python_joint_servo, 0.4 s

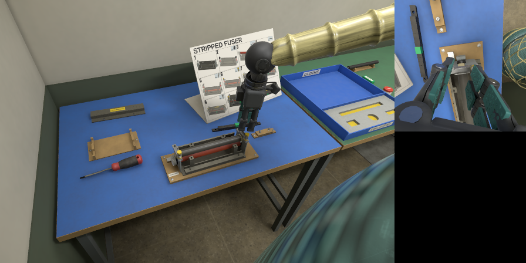R joints 137 74 25 126 -92 -68 -2, 539 -425 130, 1 1 -100, -74 68 0, 32. Torso joints 701. Base. Camera 174 101 671, 55 -47 -69, -63 -78 3
arm.servo_j([2.392, 1.295, 0.441, 2.203, -1.598, -1.181, -0.032])
arm.gripper.move(0.032)
torso.move(0.701)
base.move(0.000, 0.000, 0.000)

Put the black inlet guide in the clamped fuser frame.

arm.servo_j([2.244, 1.195, 0.479, 1.970, -1.524, -1.066, -0.424])
torso.move(0.703)
